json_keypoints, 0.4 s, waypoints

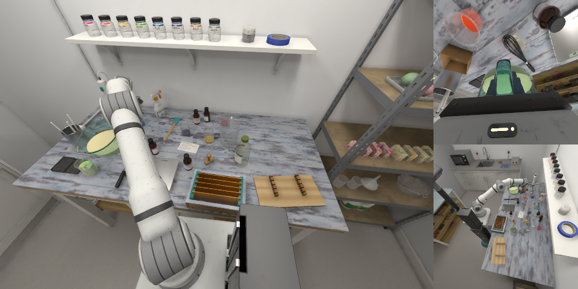R 504 -527 192, 23 36 -90, -85 52 -2, 23. Base. Head -84 47. Camera -66 69 757, 7 -68 -73, -99 -11 0
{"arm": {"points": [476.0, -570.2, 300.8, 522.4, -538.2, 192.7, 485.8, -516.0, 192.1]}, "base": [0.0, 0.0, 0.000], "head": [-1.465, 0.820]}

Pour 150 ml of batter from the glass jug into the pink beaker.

{"arm": {"points": [454.2, -579.7, 326.4, 484.5, -528.8, 221.5, 465.4, -522.9, 220.8]}, "base": [0.1, 0.0, 0.000]}
